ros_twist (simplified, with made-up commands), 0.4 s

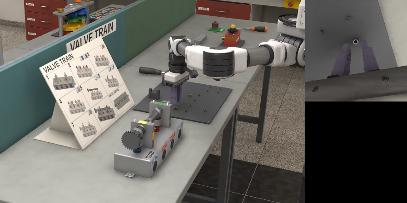R 650 9 909, 0 -1 -100, 24 97 -1, 21. Base. Camera 146 1753 1671, 30 -87 -39, -94 -34 3

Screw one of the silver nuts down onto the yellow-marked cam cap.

twist: {linear: {x: -0.003, y: -0.002, z: -0.054}, angular: {x: 0.00, y: 0.00, z: 0.00}}
gripper: {position: 0.021}
cmd_vel: {linear: {x: 0.000, y: 0.000}, angular: {z: 0.000}}
